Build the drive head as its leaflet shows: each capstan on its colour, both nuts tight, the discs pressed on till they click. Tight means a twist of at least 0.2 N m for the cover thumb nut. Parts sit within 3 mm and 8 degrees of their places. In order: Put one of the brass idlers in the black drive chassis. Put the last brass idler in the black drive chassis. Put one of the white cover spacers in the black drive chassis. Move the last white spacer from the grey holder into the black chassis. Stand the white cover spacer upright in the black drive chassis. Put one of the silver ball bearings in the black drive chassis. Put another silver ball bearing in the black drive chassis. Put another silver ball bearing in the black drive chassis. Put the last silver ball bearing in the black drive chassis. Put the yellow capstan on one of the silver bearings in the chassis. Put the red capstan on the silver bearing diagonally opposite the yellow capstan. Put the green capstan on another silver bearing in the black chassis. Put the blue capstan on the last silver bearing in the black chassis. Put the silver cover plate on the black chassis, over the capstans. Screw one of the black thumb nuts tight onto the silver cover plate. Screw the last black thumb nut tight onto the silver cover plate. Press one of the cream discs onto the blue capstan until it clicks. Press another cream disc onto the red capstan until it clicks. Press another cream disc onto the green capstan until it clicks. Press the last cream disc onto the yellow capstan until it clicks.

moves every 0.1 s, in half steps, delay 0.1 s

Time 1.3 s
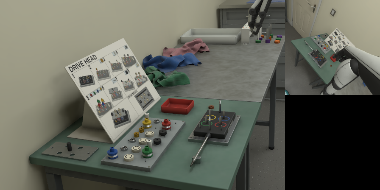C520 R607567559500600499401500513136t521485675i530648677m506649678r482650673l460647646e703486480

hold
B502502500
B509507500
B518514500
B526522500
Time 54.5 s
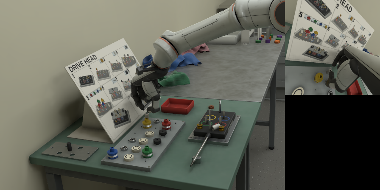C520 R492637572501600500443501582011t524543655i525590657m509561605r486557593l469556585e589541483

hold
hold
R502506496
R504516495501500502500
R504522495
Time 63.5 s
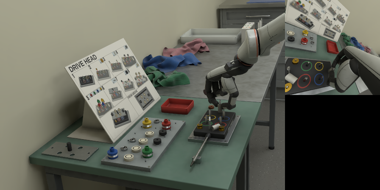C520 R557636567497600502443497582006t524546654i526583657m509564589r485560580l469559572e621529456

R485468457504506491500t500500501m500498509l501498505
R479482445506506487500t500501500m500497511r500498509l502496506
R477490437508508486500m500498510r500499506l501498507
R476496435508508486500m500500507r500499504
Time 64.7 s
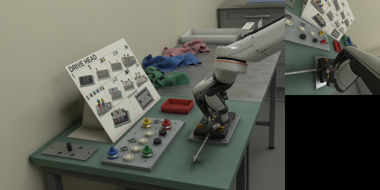C520 R547635534523596516455495589009t524545654i525588657m509562605r486558593l470556584e632530447

hold
hold
hold
R501502497
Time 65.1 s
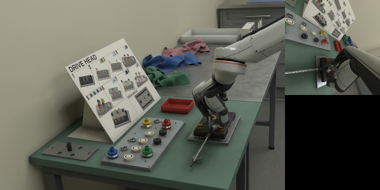C520 R547635534523596515455497589009t524545654i525588657m509562605r486557594l470556585e632530448

R500506496
R498508497
R498510497
R498510497
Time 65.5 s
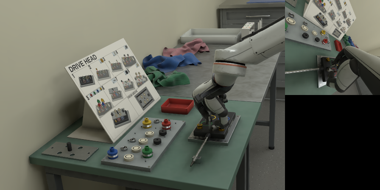C520 R547637533523596515455497589009t524545654i525588657m509562605r486557594l470556585e631530448

R499512498
R500512500
R500512500
R502510499
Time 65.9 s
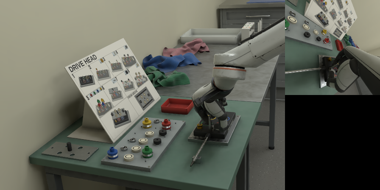C520 R547639533523596515455497589009t524545654i525588657m509562605r486557594l470556585e630530449

R502508499
R500506500
hold
hold
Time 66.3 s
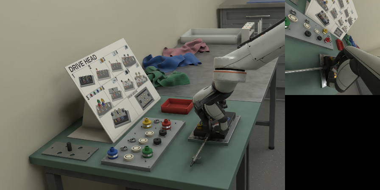C520 R547641533523596515455497589009t524545654i525588657m509562605r486557594l470556585e629529449

hold
Rt500505501i501495500
hold
Rt500504500i501495500
Rt500503500i500495500
Ri499500500
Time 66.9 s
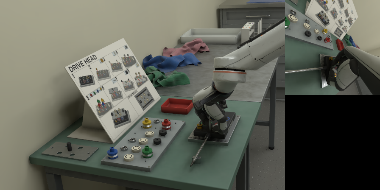C520 R547641533523596515455497589002t525549655i526584657m509562605r486557594l470556585e629529449

Rt500499499i500498499
Rt500501498i501496498m500500498r500500498l500500498
Rt500504497i501493496m500499495r500500496l500500496
R500498500t501506497i501493496r500500496l501500496
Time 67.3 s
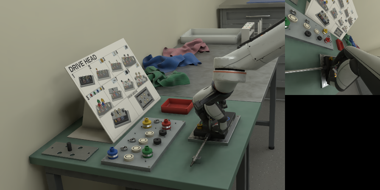C520 R547641533523596515455497589002t524549654i525583657m509562605r486557593l470556584e629529449

R500496500t501505498m500500495r500500496l501501496
R500490500t501505498i501493497m500500495r500500496l501501496
R500486500t501506498i502492497r500501496
R503482501m500500496r500501496l500501497
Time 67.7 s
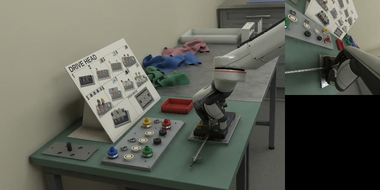C520 R547640533523596515455497589000t524551653i526582656m509562598r486557588l470557579e629530449

R503480501i501493497m500500496r500501496l500501497
R503480501t500503499i500496498m500500496r500501496l500501497
R503486501t500502499m500501497l500501497
R503490501m500502498r499502498
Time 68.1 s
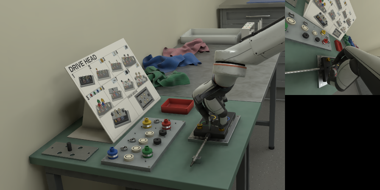C520 R547637533523596515455497589000t524550654i526581657m510562593r486558583l470558575e631530448

R501494502r499502499
hold
hold
hold
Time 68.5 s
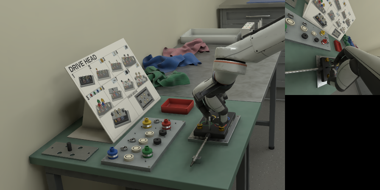C520 R547635533523596515455497589001t524550654i526581656m510563591r486559581l469559573e632530447

R500488500
R502476499
R502466499
R501462502
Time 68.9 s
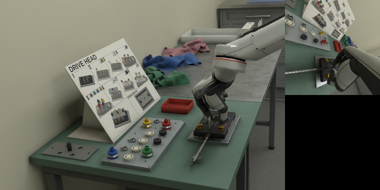C520 R547633533523596515455497589001t524550654i526581656m510563591r486560581l469559573e633530447

R504466510500502500500
R506476520
R513488539499504498500
R519496557500508496500t501504499m500500501l501500501
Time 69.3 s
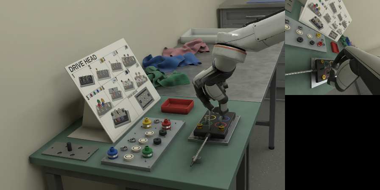C520 R548626535523596515456496590001t524550654i526581656m510563591r486560581l469559573e635530445

R523500571500508496500m499500500r500501500
R525500581501508497500t501505498i501495498m500500499r500501499l500500499
R527500584503510498500t501506497i501494497
R529500583503510498500t501507497r500501498
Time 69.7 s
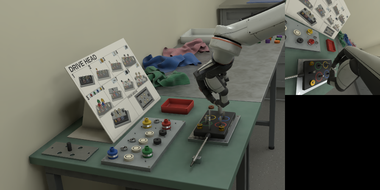C520 R552625550526596512461499592001t524550654i526581656m509563591r486560581l469559573e627529449

R529498583502508496500t501508497i501493496
R527500584502508496500m500501499
R527514584502510496500i501492496
R529530583504510495500
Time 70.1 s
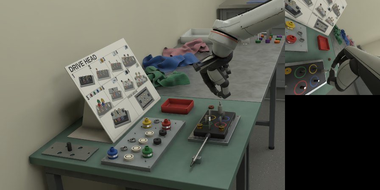C520 R558626568529595510467500595001t524550654i526581656m509564590r486561579l469559572e618529457

R527548580505508497500
R525560577503508498500
R519566561503506498500
R514564545503504498500
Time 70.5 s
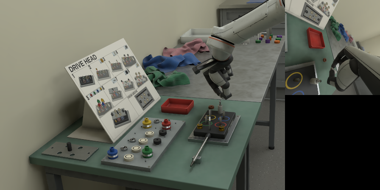C520 R564635586532594507474501597001t524550654i526581656m509564589r486561579l469559572e610532471

R509548525
R504532510504500500500
R500514500
R499506498t501507497i501494497
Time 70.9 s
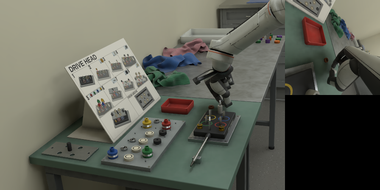C520 R567646593533594507477501597001t524550654i526581656m509564589r486561579l469559572e606534480

Rt501505498i501496498
Rt501504499i501497499m500499501r499500500
Rr499500501l501500501
Rm500499502
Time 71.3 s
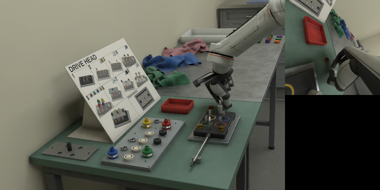C520 R566647593533594508476500597001t525550654i526581657m509564589r486561579l469559572e605534480

Rr500500501l501500501
hold
R501500497
R502504499
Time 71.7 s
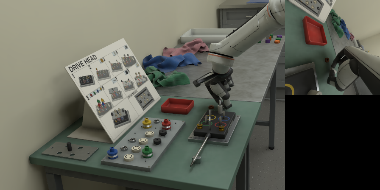C520 R566647593533594508476500597000t525550655i526581657m509563591r485561581l469559573e605534480

R500508500
R500510500
R501506497
R501498497t501504498i500495498
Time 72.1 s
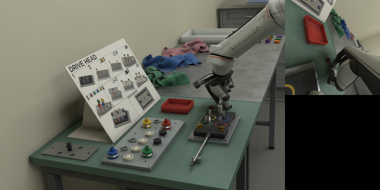C520 R566648593533594509476500597000t524550655i526581657m509563591r486561581l469559573e605535481

Rm500501499r500500499
Rl500500499
Rr500501499
hold
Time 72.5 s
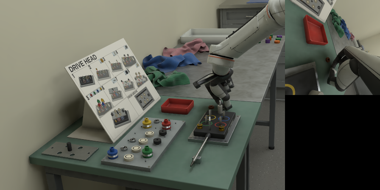C520 R566648593533594508476500597001t525550655i526581657m509564590r486560580l469559573e605535480

hold
Rt500502499i500498499
Rt500499500i500499500r500499500
Ri500501500
Rt500498500i500502500
Rt500498500i499503500
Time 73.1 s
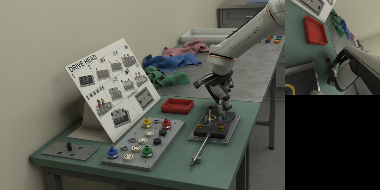C520 R566648593533594508476500597002t524549655i526581657m509564590r486560580l468559572e605535480

Rt500497500i499503500
Rt500496500i499506500m500499506r500499505l501498505
Rt500497500m500498510
Rm500498511r500496506l501497505
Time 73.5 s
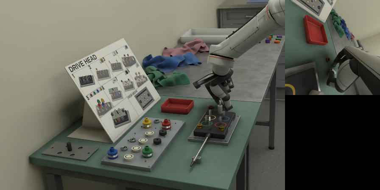C520 R566648593533594508476500597008t524545655i525587657m509563594r486559583l469557575e605535480

Rm499499508r500498507l501499506
R501496497501500497500i500500499r500499507
R502496499501500494500m500500503l501500505
R500498500504498488500r500500503
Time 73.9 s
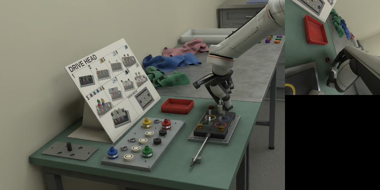C520 R567648593534593509476500597010t524544655i525589657m509561603r486557591l470556582e605535480

R500500500506496480500r500500502
R502500499506496475500l500500501
R502500499507496474500
R502500499509496473500
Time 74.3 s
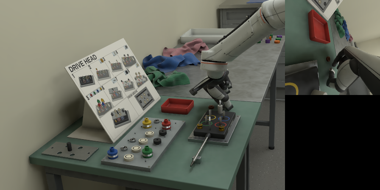C520 R568648593548587513474500597010t524544655i525589656m509561605r486557594l470555584e602536482

R501500497508496471500
R502502499506496472500
R502502499506496475500
R502502499506496480500
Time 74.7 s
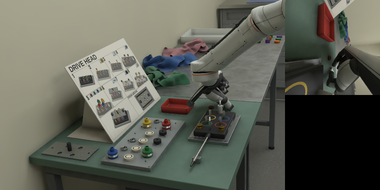C520 R569648594563575520471500596010t524544655i525589656m509561605r486557594l470556584e597538484

R502500499505496485500
R502500499504498491500
R501500497501500494500
R501500497501500497500
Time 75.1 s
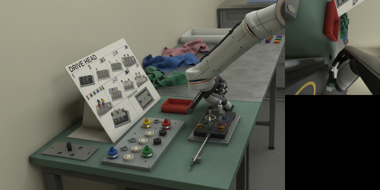C520 R569648594570568523469500595010t524544655i525589656m509561605r486557594l470556584e594540486

hold
R502498499
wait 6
R503498498
R504500495
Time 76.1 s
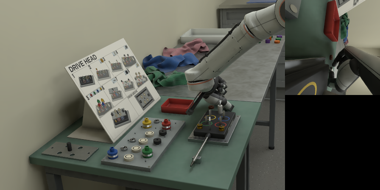C520 R569648594571567523469500595010t524544655i525589656m509561605r486557594l470556584e593540486

R504502495
R502504496
R502504499
R502498499
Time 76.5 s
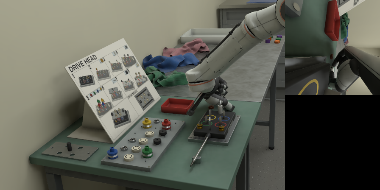C520 R570648593570567523469500595009t524544654i525589656m509561605r486557594l470556584e594540486

hold
Rt501501500
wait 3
Ri500499500
Rt500504500i500495500
hold
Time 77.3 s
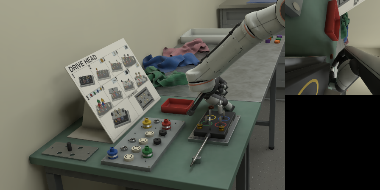C520 R570648593571567523469500595009t524545654i525589656m509561605r486557594l470556584e594540486

Rt500504500i500495500
Rt500503500i500495500
Ri500495500
Rt500498500i500499500
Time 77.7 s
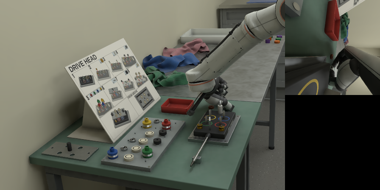C520 R570648593571567523469500595002t524549655i525583657m509561605r486557594l470556584e594540486

Rt501502498i501496498m499500499r500500498l501500499
Rt501507496i501493495m500500496r500500496l501501496
Rt501509496i501492495m500500495r500500496
Rt501505498i501496498m500500495r500500496l501501496
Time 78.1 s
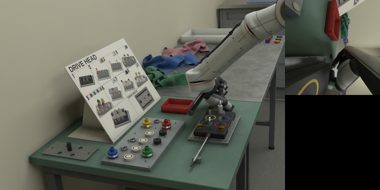C520 R570648593571567523469500595000t524549654i526581656m509561603r486557592l470556583e594540486

R502496499t500504499i500497499m500500495r500500496l501501497
R502494499m500500496r500500496l501501497
R502494499499500506500m500500496r500501496l500501497
R503494498496500512500t501504499m500500496r500501496l500500497
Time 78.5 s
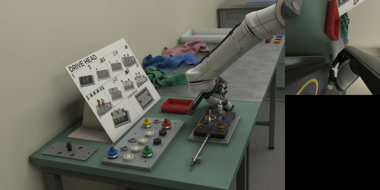C520 R570648593571567523469500595000t524550654i526581656m509562596r486557587l470557578e594540486

R504492500493500519500m500500496r500501496l500501497
R504490500491500527500m500501496r499501496l500501497
R506490498490500532500t501505498i501496498
R506490498489500535500t501506498i501495498m500502498r499502498l500501498
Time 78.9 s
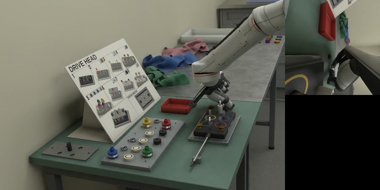C520 R570647593561577520469500595000t525550654i526581656m509562591r486558582l470558574e599537483

R507490500487500536500t501507497i501494497
R507488500487500536500t501508497i501493497m500501499r500502499
R507490500488500538500t501509496i502492496
R506492498490500537500i502491496
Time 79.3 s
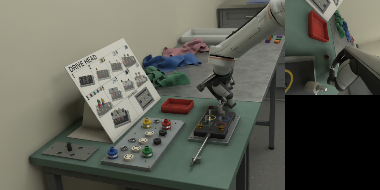C520 R570646593539591512469501595001t525550654i526581656m509564589r486560580l469559572e607534479

R506494498491500534500t501509496
R504496500490500530500t501510496i501490496
R504498500491500527500
R504500500491500527500
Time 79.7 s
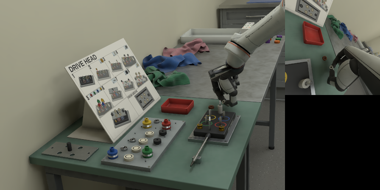C520 R569645593515599505469500595001t524550654i526581656m509564589r486561580l469559572e612532476

R506500498491500527500
R503500498493500526500
R503502498493500526500
R503502498490500525500
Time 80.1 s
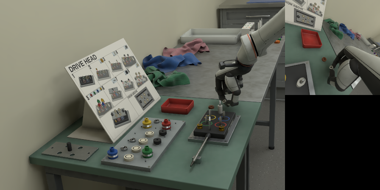C520 R569646593496600499469500595001t524550654i526581657m509564589r486561580l469559572e614532477

R504502500489500528500
R502502499490500532500
R503502498489500535500
R503502498487500536500
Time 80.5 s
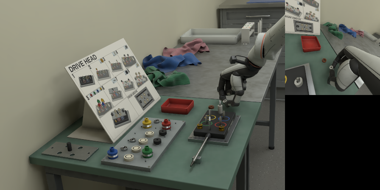C520 R569646592476597492468500595001t524550654i526581657m509564589r486561580l469559572e617533480

R503502498487500536500
R502504499489500535500
R502504499490500532500
R503504498492500529500
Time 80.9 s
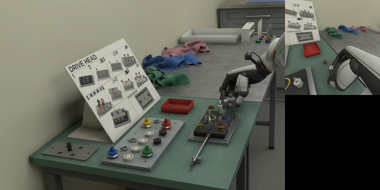C520 R568646592452586484468500595001t524550654i526581657m509564589r486561580l469559572e619535487

R502502499492500521500
R501500497495500515500
R501500497496500509500t502509496i502492496
Rt501506497i501495497r499501499
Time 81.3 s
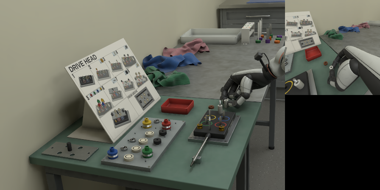C520 R568646592439576480468500595001t524550654i526581657m509564589r486561580l469559572e622538493

Rt501504498i501496498
hold
hold
R499498498
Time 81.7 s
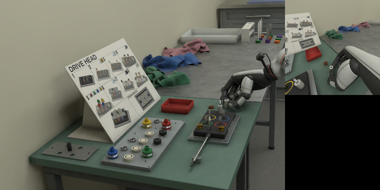C520 R568646592437575479468500595001t525550654i526581657m509564589r485561579l469560572e622538493

hold
R497498499
hold
R498498497
hold
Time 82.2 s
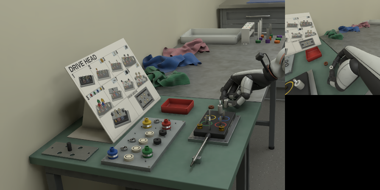C520 R568646592437575479468500595001t525550654i526581657m509564589r485561579l469560572e622538493

hold
hold
R499502498501500497500
R499506498503500493500
R499508498
